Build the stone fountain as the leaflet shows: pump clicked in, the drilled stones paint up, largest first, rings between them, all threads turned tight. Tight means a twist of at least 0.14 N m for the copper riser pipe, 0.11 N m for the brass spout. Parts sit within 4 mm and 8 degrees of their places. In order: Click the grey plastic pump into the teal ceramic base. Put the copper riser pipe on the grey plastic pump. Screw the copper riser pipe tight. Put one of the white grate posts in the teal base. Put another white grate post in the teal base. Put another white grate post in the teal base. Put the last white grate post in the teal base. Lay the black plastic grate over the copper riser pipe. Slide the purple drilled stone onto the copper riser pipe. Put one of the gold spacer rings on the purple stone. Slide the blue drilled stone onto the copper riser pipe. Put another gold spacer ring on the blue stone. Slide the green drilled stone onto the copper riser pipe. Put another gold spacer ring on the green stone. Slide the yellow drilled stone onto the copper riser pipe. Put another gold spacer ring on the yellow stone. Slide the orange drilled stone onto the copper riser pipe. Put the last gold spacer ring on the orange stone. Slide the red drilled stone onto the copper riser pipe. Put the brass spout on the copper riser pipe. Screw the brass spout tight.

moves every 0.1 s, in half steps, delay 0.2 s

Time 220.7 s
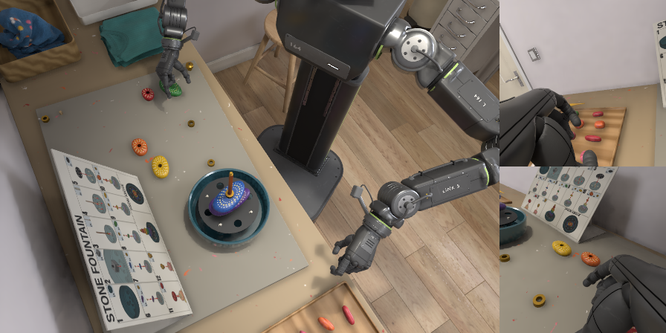C562 R460741447537586465435496424048t513498604i513580606m505537562r492534556l482533550e471655534 L563716305450586486530532590020t514483591i514438591m505464562r492466555l482467550e660677362

R433522585507498497500
R450522570507498497500
R475526545
R493530523
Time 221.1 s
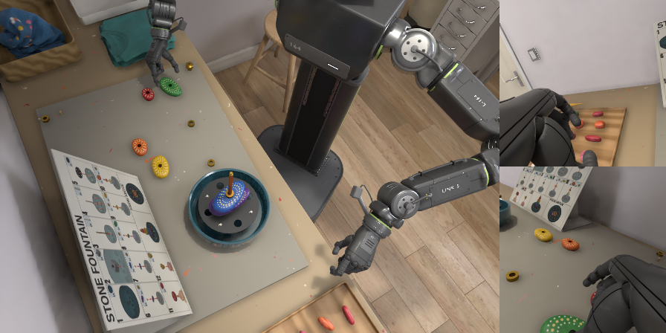C562 R450745461537586466435498424048t513498604i513580606m505537562r492534556l482533550e467646527 L562717305450586486530532590020t514483591i514438591m505464562r492466555l482467550e660677362

R503524508
R504516503
hold
hold
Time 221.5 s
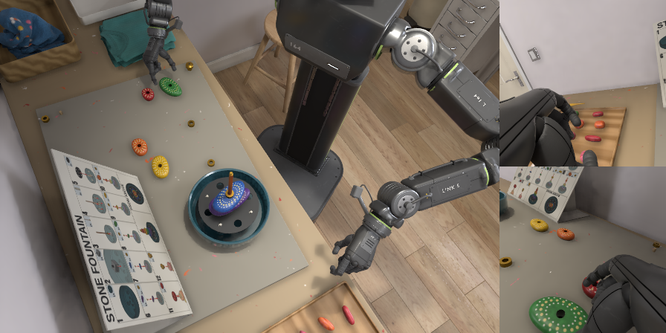C562 R449749463538586467435499424048t513498604i513580606m505537562r492534556l482533550e466648526 L562717305450586486530532590020t514483591i514438591m505464562r492466555l482467550e660677362

hold
hold
R506508499500502500500
R509518495
R514530490
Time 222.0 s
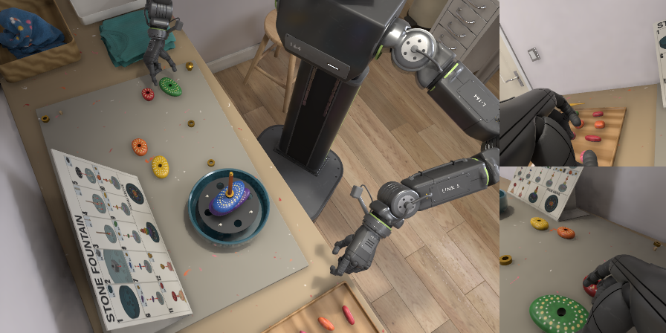C562 R449750463538587467435500424048t513498604i513580606m505537562r492534556l482533550e466649526 L562717305450586486530532590020t514483591i514438591m505464562r492466555l482467550e660677362

R518538486t500505501i500499500
R518538486502500500500t500507501i500496500
R516532488t500506500
R511520493i500497500
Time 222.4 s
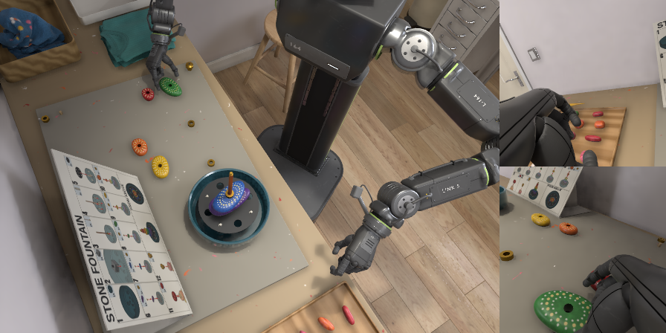C562 R451755461538587467434500425043t513502605i513579606m505537562r492534556l482533550e464654526 L562717305450586486530532590020t514483591i514438591m505464562r492466555l482467550e660677362

R507510497t500503500i500497500
Rt500504500i500497500
Ri500497500
Rt500503500i500497500
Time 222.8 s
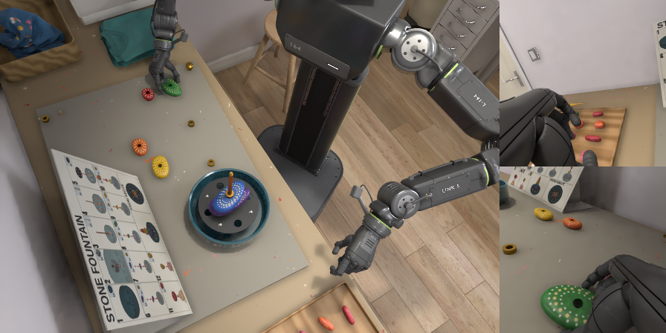C562 R452758460538587468434500424036t513507605i513574606m505537562r492534556l482533550e464657526 L562717305450586486530532590020t514483591i514438591m505464562r492466555l482467550e660677362

Rt500503500i500497500
Rt500503500i500497500
Rt500499500i500501500
Rt500507500i500493500m500500499r500500499l500500499
Rt501516498i501484499m500500497r500500497l501500498
Rt501521496i502479497
Rm500500497l501501498
Rt501522496i502478497m500500497r500500498l501500498
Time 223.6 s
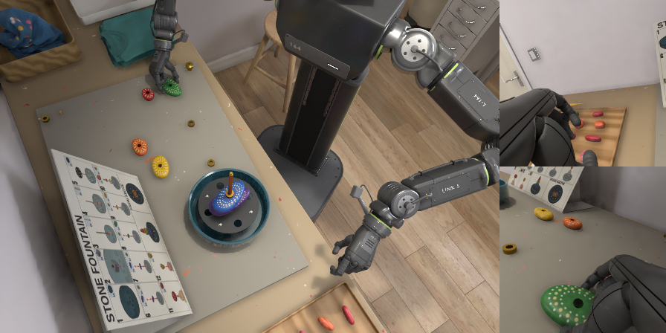C562 R452758460538587468434500424030t513511605i513571606m505537560r492534554l482533549e464657526 L562717305450586486530532590020t514483591i514438591m505464562r492466555l482467550e660677362

Rr500500498l500500498
Rm500500497r500500498l500500498
Rr500500498l500500498
R502496500
R502480498m500500498r500500498l500501498
R505460491
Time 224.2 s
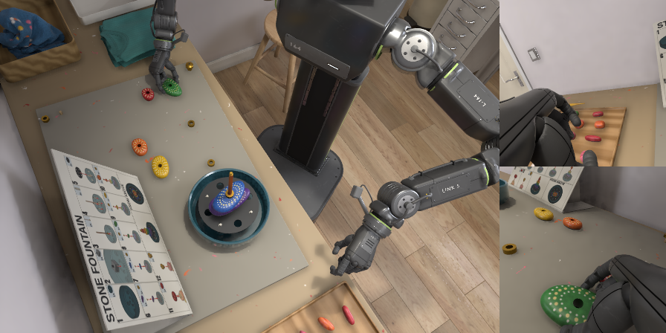C562 R452758460538587468434500425029t512512605i513570606m506537555r492534550l482533545e464657526 L562717305450586486530532590020t514483591i514438591m505464562r492466555l482467550e660677362

R519438464498498500500
R534424432498496500500t502522496m500501499r499501499l500501499
R549416400498494500500
R558416379500492500500
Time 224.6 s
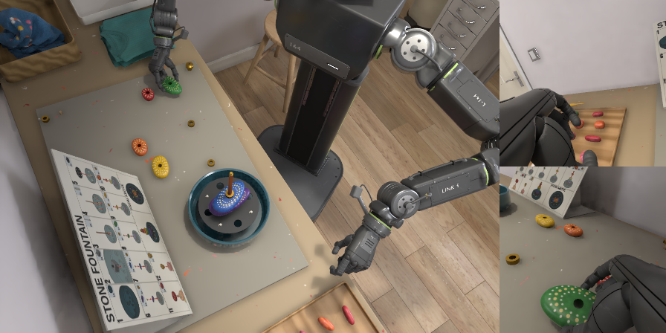C562 R454750456538587468435500424030t512512605i513570606m506537553r492534548l482534543e466652528 L562716305450586486530532590020t514483591i514438591m505464562r492466555l482467550e660677362

R565416370500492500500e497550506
R568416366500490500500t503521496r500501499e476558482
R566414366498490500500
R566412366498492500500
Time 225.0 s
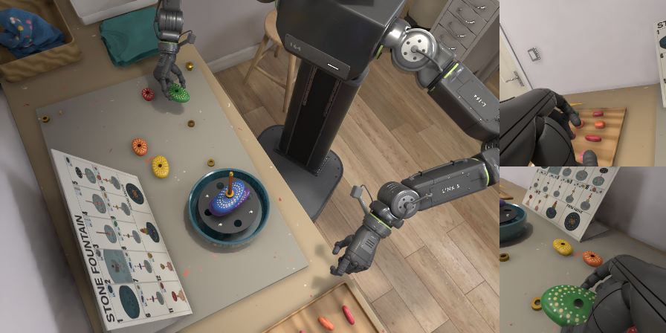C562 R465736433540587470439501421030t512512605i513570606m505538553r491535547l482535543e466659529 L562716305450586486530532590020t514483591i514438591m505464562r492466555l482467550e660677362

R566412366498492500500
R567410368498492500500
R569410368498492502500
R569410368498494502500
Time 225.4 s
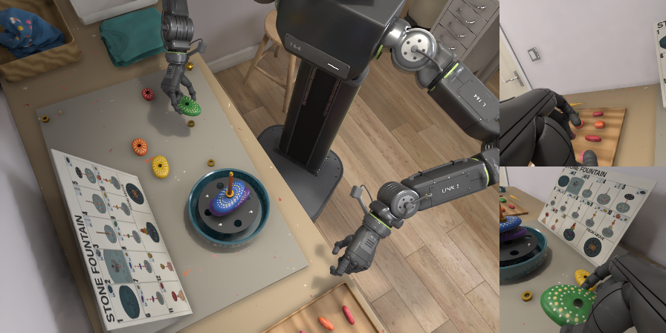C562 R474724414541587472442501418030t513512605i513570606m505538553r491536547l482535543e456666517 L562717305450586486530532590020t514483591i514438591m505464562r492466555l482467550e660677362

R570410366498494502500
R570412366498494500500e456504328
R570414366
R572416367498496500500
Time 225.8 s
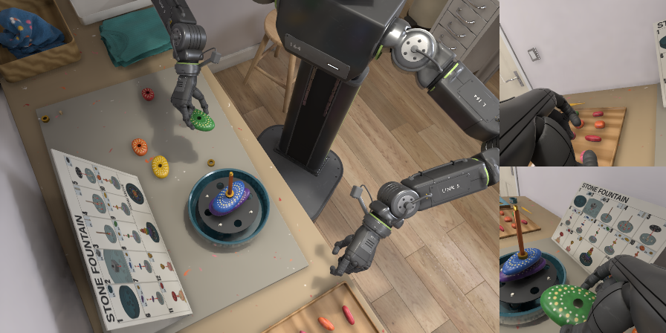C562 R484710392542587473445501416030t513512605i513570606m505538553r491536547l482535543e447670492 L562717305451586486530532590020t514483591i514438591m505464562r492466555l482467550e660677362

R570420366498496500500
R567426368498496500500
R562438374498496500500
R557452385498496500500e535476366
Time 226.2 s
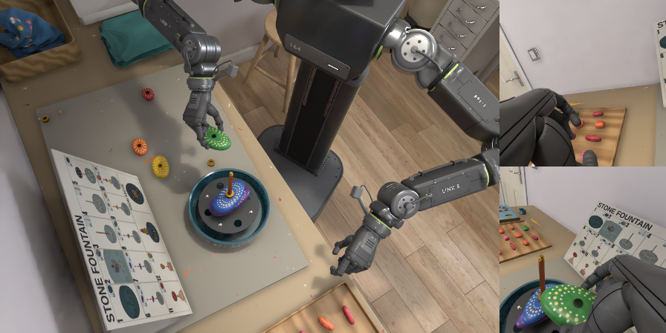C562 R495698370543587474447501415030t513512605i513570606m505538553r491536547l482535543e446667464 L563717305450586486530532590020t514483591i514438591m505464562r492466555l482467550e661677362

R543480411498496500500
R527506439
R513516467
hold
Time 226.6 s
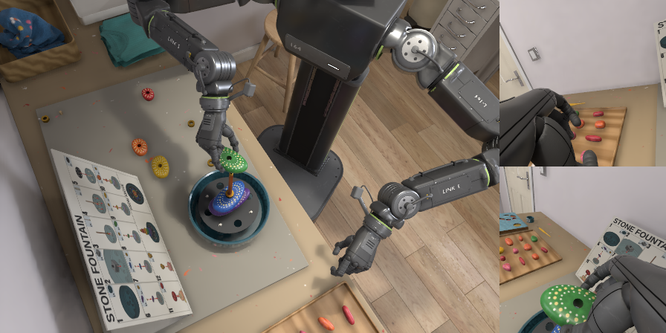C562 R503693354543587476449501414030t513512605i513570606m505538553r491536547l482535543e451665446 L563717305450586486530532590020t514483591i514438591m505464562r492466555l482467550e661677362

hold
hold
hold
hold
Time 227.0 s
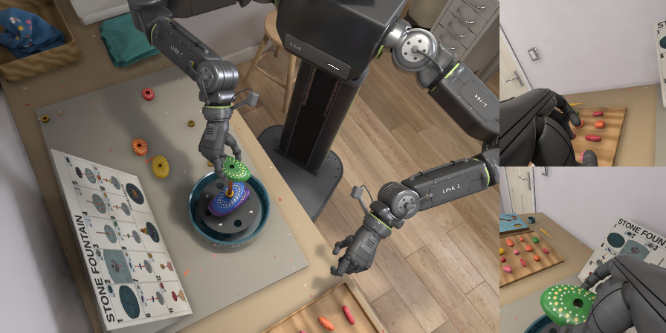C562 R504695352543587475449500414030t513512605i513570606m505538553r491536547l482535543e452666445 L563717305450586486530532590020t514483591i514438591m505464562r492466555l482467550e661677362

hold
R497498506
hold
hold
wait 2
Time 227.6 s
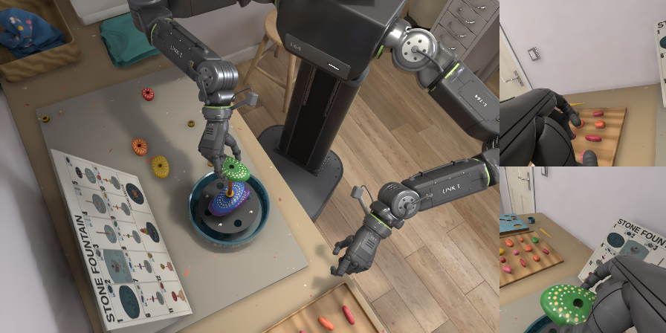C562 R503695352543586475449500414030t513512605i513570606m505538553r491536547l482535543e451666445 L563717305450586486530532590020t514483591i514438591m505464562r492466555l482467550e661677362

R499504504
R500512502500500502500
R500520502
R500524502500498502500
R499528504500494500500
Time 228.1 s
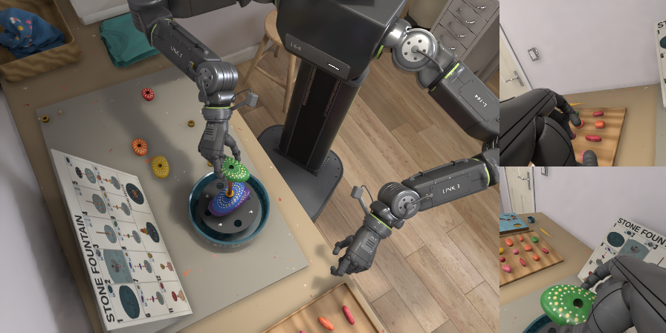C562 R503697352543587475449500414030t513512605i513570606m505538553r491536547l482535543e451667445 L563717305450586486530532590020t514483591i514438591m505464562r492466555l482467550e661677362

R499530504500488500500
R498540502500478500500
R498550502500468500500
R496560499500460500500
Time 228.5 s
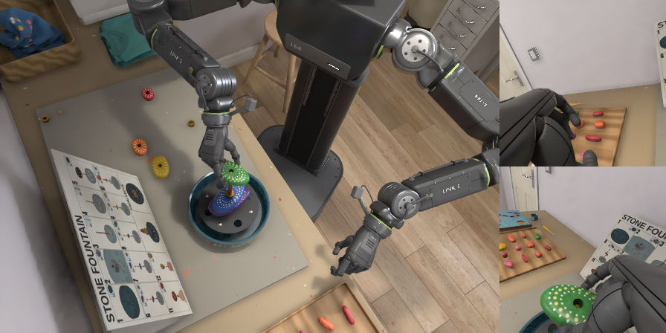C562 R504701352544587478455500411030t513512605i513570606m505538553r491536547l482535543e451670446 L563717305450586486530532590020t514483591i514438591m505464562r492466555l482467550e661677362

R498568500498454500500
R498572500498450500500
R498574500498450500500
R498570500500452500500
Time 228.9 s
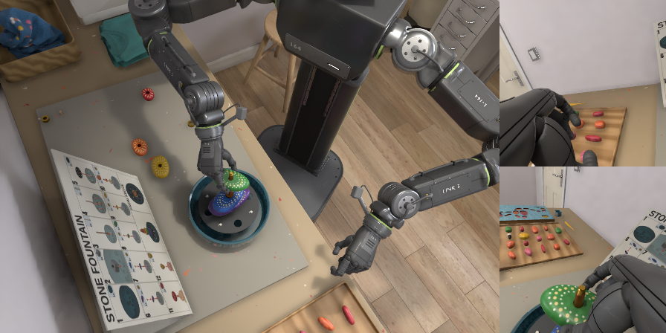C562 R503714352549587491481500402030t513512605i513570606m505538553r491536547l482535543e451674447 L563717305450586486530532590020t514483591i514438591m505464562r492466555l482467550e661677362

R498564500498456500500e513530482
R498550500498464500500
R500538500498472500500t502516497i501484498
Rt501506500i500495500
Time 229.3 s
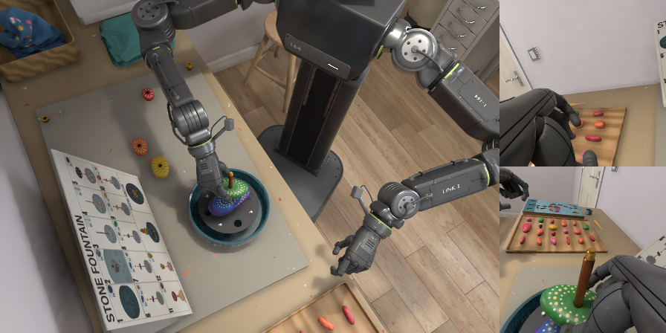C562 R503723352550587501502500400030t513512605i513570606m505538553r491536547l482535543e453679445 L563717305450586486530532590020t514483591i514438591m505464562r492466555l482467550e661677362

R500508502t500499500i500501500
R499502504i500501500
Rt500499500i500502500
Rt500498500i500502500
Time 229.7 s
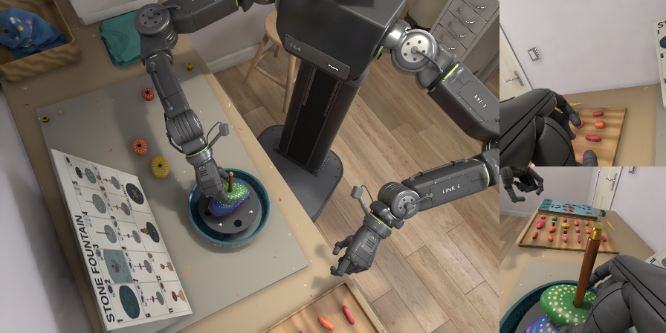C562 R503726352549587504509500400033t513510605i513573606m505538553r491536547l482535543e454681444 L563717305450586486530532590020t514483591i514438591m505464562r492466555l482467550e661677362

Rt500493500i500505500m500500501r500500501l500500501
Rt500491500i500507500m500499505r500498503l501498502
Ri500504500m500498506r500499505l500498504
R498496502i500500499m500499506r500499503l500499503 L497498506t500501500
R486488502500502500500m500500505r500500502 L489502523500502500500
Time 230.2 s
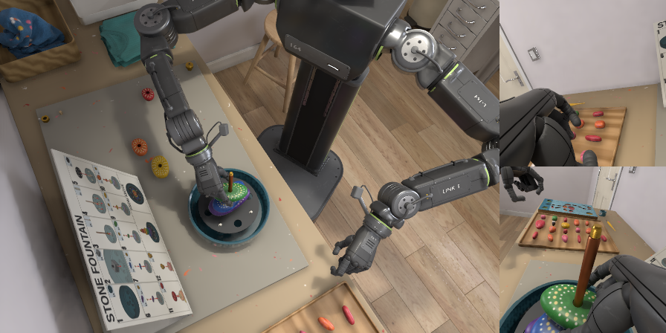C562 R503726352549587504509500400043t513503605i513579606m506537556r492534549l482534544e454681444 L563717305450586486530532590020t514483591i514438591m505464562r492466555l482467550e661677362

R471478502i500499500r500500502l500500501 L473508545502504500500
R454470510500508500500t499501500l500500501 L451510578504508499500
R443468520500512502500r500500502l500500501 L430508609507512497500
R430472536498518502500r500500502l501500501 L415500631508514497500
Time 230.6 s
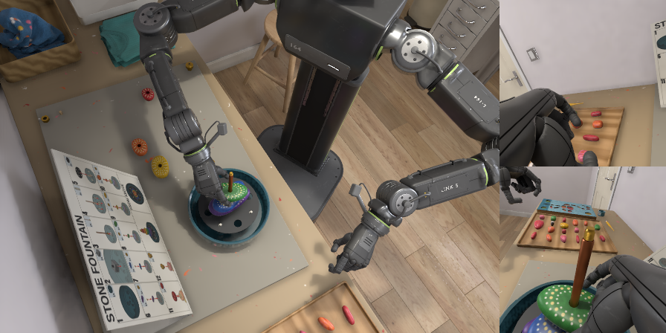C562 R501724352549587504508500400045t513500605i513578605m505537562r492534553l482533547e453680445 L560717309450586487531532590021t513484591i514438591m505464562r492466555l482467550e660678362

R419480555497524504500l501500501e469478576 L407496644510516497500
R406492578497532504500l500500501e465476606 L402498648512518498500
R393504598495540503500r500500501l500500502 L400504649514518498500e412562463
R383512609495544505500 L398512647514520498500
